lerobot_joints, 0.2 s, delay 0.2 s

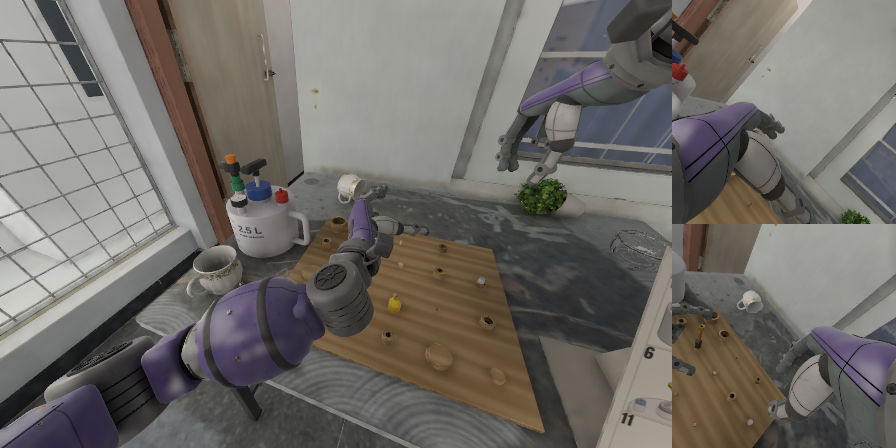R joints 150 69 -83 108 84 -87 39, 522 -300 303, 0 0 -100, 100 0 0, 38, tips 15 20 125, 24 73 126, 6 73 126, -10 40 66. L joints 85 16 -69 113 -23 -60 143, 570 -146 206, 48 -87 -13, -87 -45 -20, 96, tips 15 12 123, 24 -106 124, 6 -106 125, -10 -40 66. Torso joints 287. Base. Head -3 35. Camera 210 -5 435, 81 -4 -58, -5 -100 0
{"right_j1.pos": 149.8, "right_j2.pos": 68.9, "right_j3.pos": -82.8, "right_j4.pos": 108.2, "right_j5.pos": 84.4, "right_j6.pos": -87.4, "right_j7.pos": 38.9, "right_grip.pos": 40, "right_thumb_x.pos": 14.7, "right_thumb_y.pos": 20.4, "right_thumb_z.pos": 124.7, "right_index_x.pos": 23.8, "right_index_y.pos": 73.3, "right_index_z.pos": 125.7, "right_middle_x.pos": 6.2, "right_middle_y.pos": 73.3, "right_middle_z.pos": 125.7, "right_ring_x.pos": -9.9, "right_ring_y.pos": 40.2, "right_ring_z.pos": 65.6, "left_j1.pos": 84.8, "left_j2.pos": 15.7, "left_j3.pos": -68.7, "left_j4.pos": 112.7, "left_j5.pos": -23.1, "left_j6.pos": -60.0, "left_j7.pos": 143.3, "left_grip.pos": 100, "left_thumb_x.pos": 14.7, "left_thumb_y.pos": 11.8, "left_thumb_z.pos": 123.1, "left_index_x.pos": 23.6, "left_index_y.pos": -105.7, "left_index_z.pos": 124.1, "left_middle_x.pos": 6.1, "left_middle_y.pos": -106.1, "left_middle_z.pos": 125.4, "left_ring_x.pos": -10.2, "left_ring_y.pos": -40.3, "left_ring_z.pos": 65.7, "t1.pos": 287.2, "forward.pos": 0.0, "left.pos": 0.0, "turn_left.pos": 0.0, "pan.pos": -3.1, "tilt.pos": 35.5}

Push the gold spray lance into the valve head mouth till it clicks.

{"right_j1.pos": 149.8, "right_j2.pos": 68.9, "right_j3.pos": -82.8, "right_j4.pos": 108.2, "right_j5.pos": 84.4, "right_j6.pos": -87.4, "right_j7.pos": 38.9, "right_grip.pos": 39, "right_thumb_x.pos": 14.8, "right_thumb_y.pos": 19.9, "right_thumb_z.pos": 124.7, "right_index_x.pos": 23.7, "right_index_y.pos": 73.3, "right_index_z.pos": 125.7, "right_middle_x.pos": 6.2, "right_middle_y.pos": 73.3, "right_middle_z.pos": 125.6, "right_ring_x.pos": -10.2, "right_ring_y.pos": 40.7, "right_ring_z.pos": 64.8, "left_j1.pos": 89.0, "left_j2.pos": 17.4, "left_j3.pos": -69.2, "left_j4.pos": 113.0, "left_j5.pos": -14.1, "left_j6.pos": -61.2, "left_j7.pos": 137.0, "left_grip.pos": 75, "left_thumb_x.pos": 14.7, "left_thumb_y.pos": -3.5, "left_thumb_z.pos": 124.1, "left_index_x.pos": 23.5, "left_index_y.pos": -84.5, "left_index_z.pos": 125.2, "left_middle_x.pos": 6.1, "left_middle_y.pos": -90.3, "left_middle_z.pos": 125.4, "left_ring_x.pos": -10.2, "left_ring_y.pos": -40.2, "left_ring_z.pos": 65.8, "t1.pos": 287.2, "forward.pos": 0.1, "left.pos": 0.1, "turn_left.pos": 0.0, "pan.pos": -3.2, "tilt.pos": 35.4}
